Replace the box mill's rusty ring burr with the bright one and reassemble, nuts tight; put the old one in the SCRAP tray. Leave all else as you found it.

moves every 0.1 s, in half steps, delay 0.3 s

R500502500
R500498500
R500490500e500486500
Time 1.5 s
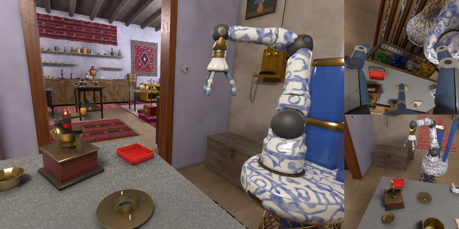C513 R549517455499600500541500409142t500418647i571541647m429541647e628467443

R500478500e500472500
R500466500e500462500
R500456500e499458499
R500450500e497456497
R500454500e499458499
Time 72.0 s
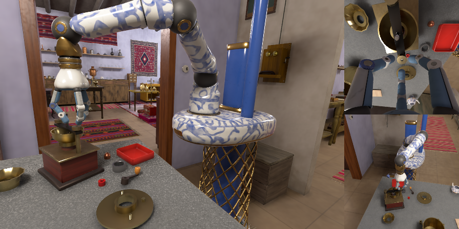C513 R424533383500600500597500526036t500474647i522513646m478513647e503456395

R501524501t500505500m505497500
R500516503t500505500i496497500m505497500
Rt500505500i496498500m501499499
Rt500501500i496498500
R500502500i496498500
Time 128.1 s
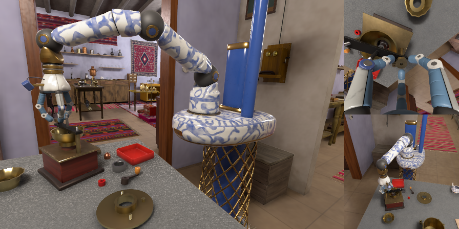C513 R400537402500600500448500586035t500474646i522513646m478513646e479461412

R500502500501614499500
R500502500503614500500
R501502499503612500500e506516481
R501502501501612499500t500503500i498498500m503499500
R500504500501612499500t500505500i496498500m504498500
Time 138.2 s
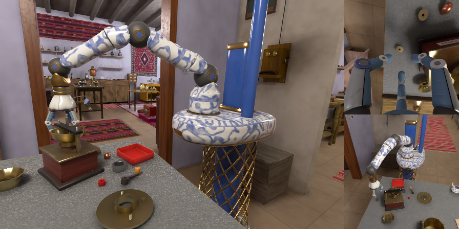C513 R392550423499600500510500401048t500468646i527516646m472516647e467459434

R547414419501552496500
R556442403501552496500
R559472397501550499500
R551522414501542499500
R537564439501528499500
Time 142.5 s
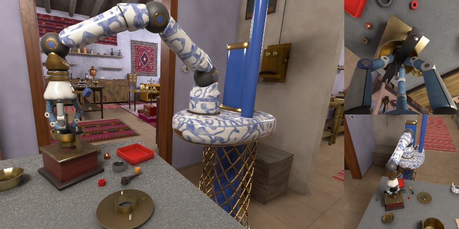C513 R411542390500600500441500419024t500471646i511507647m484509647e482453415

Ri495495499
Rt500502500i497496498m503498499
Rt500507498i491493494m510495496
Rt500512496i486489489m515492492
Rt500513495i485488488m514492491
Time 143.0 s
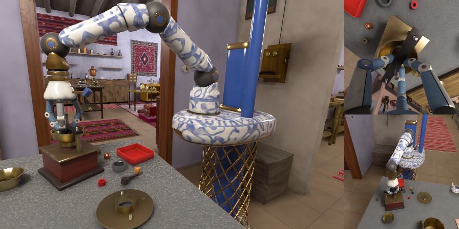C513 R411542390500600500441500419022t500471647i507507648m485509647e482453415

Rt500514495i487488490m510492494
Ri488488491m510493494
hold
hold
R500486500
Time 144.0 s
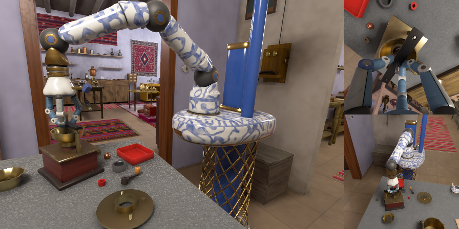C513 R411537390500600500441500419013t500473646i503506646m492506644e484450416

R498446520500490500500
R494446546500480500500i490487492
R488480581500470500500
R485522605500464500500
R485562605500462500500
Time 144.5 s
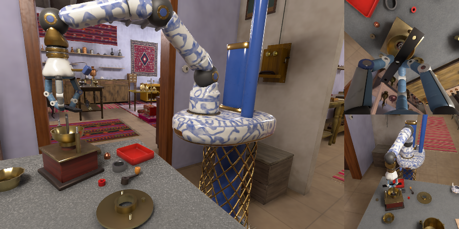C513 R410523395500600500448500415013t500473646i504506646m492506644e485445420

R488588590500464500500
R492608568501464501500e470522518
R494620548500462503500e465534509
R496626531499462501500
R500626521500464500500
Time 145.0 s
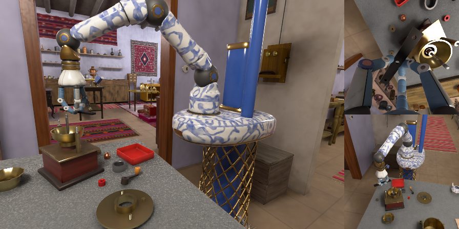C513 R406540420500600500480500402013t500473647i504505646m492506644e479445430

R501618511501466501500
R500604506500472503500
R500574500499484501500t500514494i491487492
R500546500t500511496i492492494m508495495
R501522499t500504499i498496498m503498499
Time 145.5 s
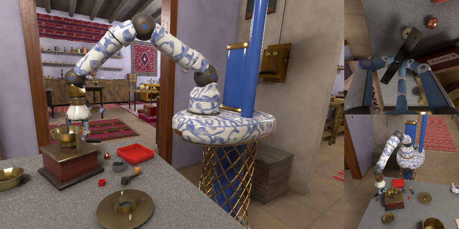C513 R406572425500600500513500401013t500473647i504505646m492506644e468459432

Rt500499500i501500500m499500500
Rt500499500i501500500m499500500
Rt500499500i501501500m498501500
Rt500498500i502501500m498501500
Rt500495499i507503499m493504500
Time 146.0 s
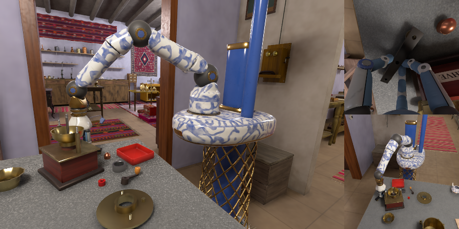C513 R406578425500600500515500401017t500471647i505506646m491507644e466463432

Rt500490500i518508500m485508502
Rt500493500i520509501m485507502
Rt500498500
Rt500502500i508503500m495503500
Rt500504500
Rt500504500m498501500
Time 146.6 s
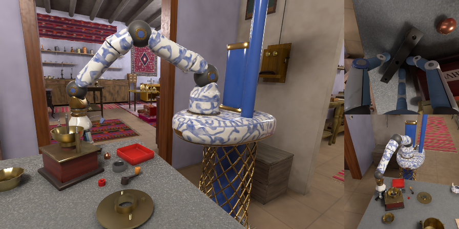C513 R406578425500600500515500401046t500462647i523514647m476514646e466463432

Rt500504500
hold
R500500500
R500486500
R500464500t500497500i503501500m497502500
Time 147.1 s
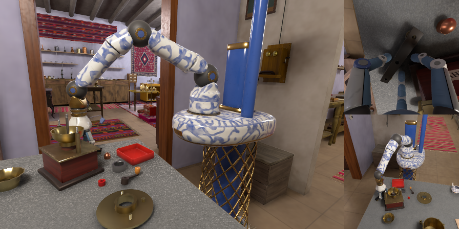C513 R406578425500600500515500401048t500467647i528516646m472516646e466463432

R500430500500510500500t500491500i508504500m492504500
R500402497500520500500t500486500i512507500m488507500e536446493
R501386493501530499500t500484500i515509500m486508500
R501382490501536499500t500483500i516509500m485509500
R502382486501538499500t500483500i516509500m484509500
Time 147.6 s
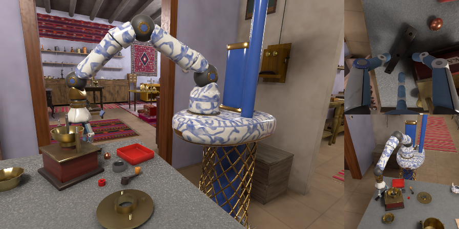C513 R406563425499600500507500400064t500459647i534520647m466520646e471454432

R505384477501538499500
R507390460501538499500
R510402442501538499500i502501500
R516440414501538499500
R519482396500538497500
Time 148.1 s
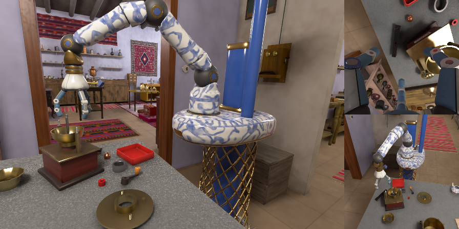C513 R407531419499600500472500404109t500437647i554531647m446531647e483442430

R518526397500534497500
R517558416500526500500
R510572450500514500500e498530460
R505566483
R501550499
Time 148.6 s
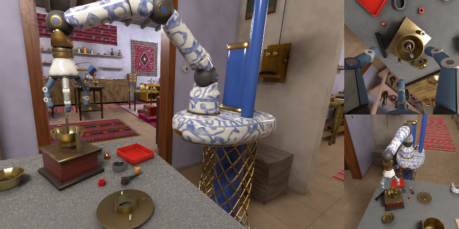C513 R412529395500600501443500418110t500437647i555531647m445531646e486446419

R500530503499500501500
R500516503
R500508500
hold
hold
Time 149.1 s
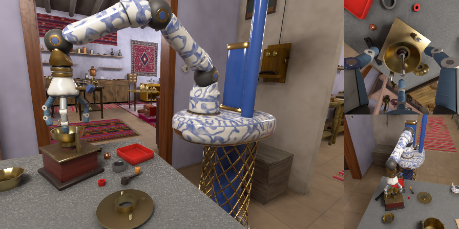C513 R412540393500600500442500419110t500437647i555531647m445531646e484450416

hold
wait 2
R500512500
R501524499
R501528499
R501526499
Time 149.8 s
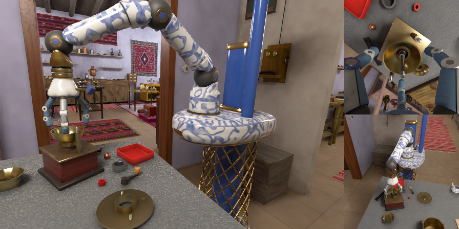C513 R412541393500600500442500419110t500437647i555531647m445531646e484450415

R500516500
hold
R500502500
Rt500507500i496498500m505497500
hold
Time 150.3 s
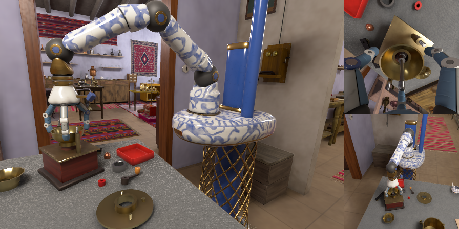C513 R412546392500600500442500419110t500437647i555531647m445531646e483452415

Rt500505500i496498500m505497500
Rt500501500i496498500m505497500
Ri496498500m505497500
Rt500501500i496498500m505497500
Rt500503500i496498500m501500500
Rt500504500i496498500
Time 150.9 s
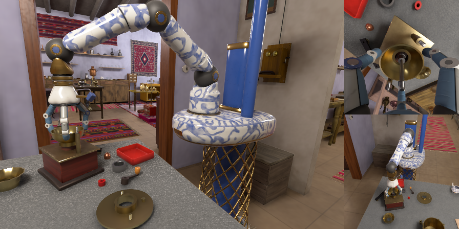C513 R412546392500600500442500419096t500443647i549528647m453527646e483452415

Ri501500500
Rt500501500i496498500m505497500
Rt500508500i487492499m513492499
Rt500515499i479487497m521488497
Rt500518498i477487496m522488496
Rt500517498i478487496m522488496
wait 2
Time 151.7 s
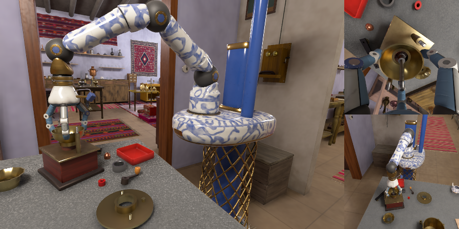C513 R412546392500600500442500419088t500447647i545526647m456525646e483452415

R500474500
R500446500
R501426501
R500414500
R500408500
R503412494
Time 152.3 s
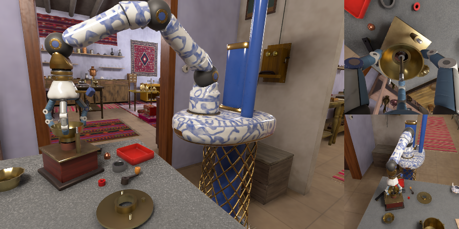C513 R412538392500600500442500419087t500448647i545526647m457526646e485448416

R517432467501496499500
R534460436500492500500
R546506414500488500500
R552548404500486500500e521520454
R551578406499486499500e517530448
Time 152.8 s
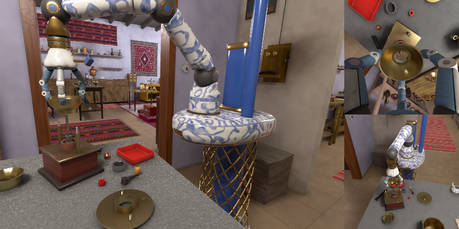C513 R415516387500600500443500418087t500448647i545526647m457526646e490443417

R548590411499484499500
R541600426500484500500i479486496m521487496
R534610439500486500500
R526622454500486500500
R520626467497486500500
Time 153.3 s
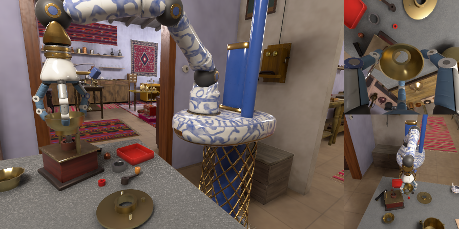C513 R428532363500600500455500411087t500448647i545526647m457526646e493452404

R512618481497486500500
R507604493499488501500
R501576499
R500548500t500512499i484489498m516490498
R499522501t500504500i494496500m506497500
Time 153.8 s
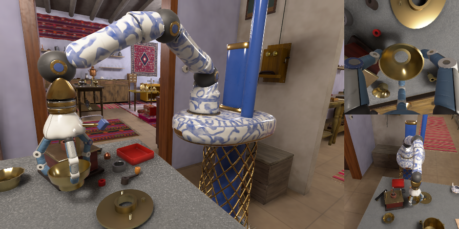C513 R433564352500600500467501405087t500447647i545526647m457525646e490467396

Rt500499500i501500500m499500500
Rt500499500i501501500m499501500
Rt500499500i501501500m498501500
Rt500498500i502501500m498501500
Rt500495500i505503500m494503500
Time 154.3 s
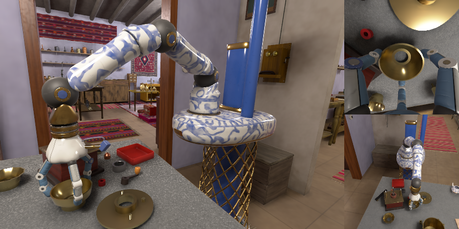C513 R433573352500600500469500405091t500445647i547527647m455527647e489471396

Rt500492500i508504500m491505500
Rt500494500i506503500
hold
hold
Rm499500500
hold
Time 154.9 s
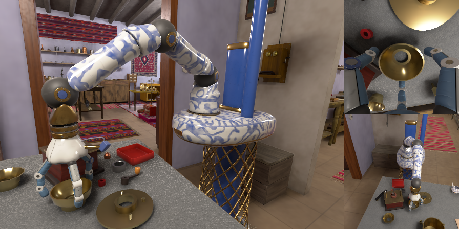C513 R433573352500600500469500405110t500437647i554531647m446532647e489471396

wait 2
R500484500
R500462500t500503500i498499500m502499500
R499424504500504500500t500509500i493496500m507496500
R495390512501510499500t500512500i490495500m510494500e521440519
R486374525501516499500i490495500m510494500e520438526
R478376539500518500500t500505500i490494500m510494500e511438535
